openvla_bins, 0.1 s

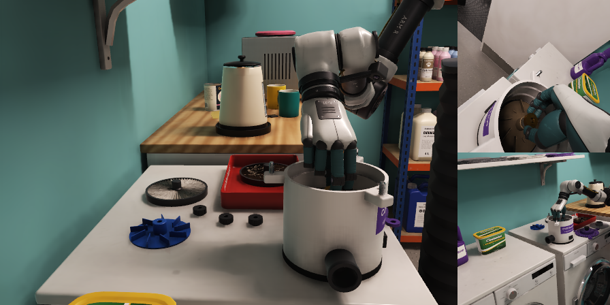R 166 54 624, 2 96 29, 1 29 -96, 21, tips 15 28 124, 23 64 125, 6 64 125, -10 41 56, -22 41 51. Base. Camera 354, -3 -96 -28

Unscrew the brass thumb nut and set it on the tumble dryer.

128 128 128 127 88 116 15 128 128 128 128 128 128 128 128 128 128 129 127 128 128 128 128 128 128
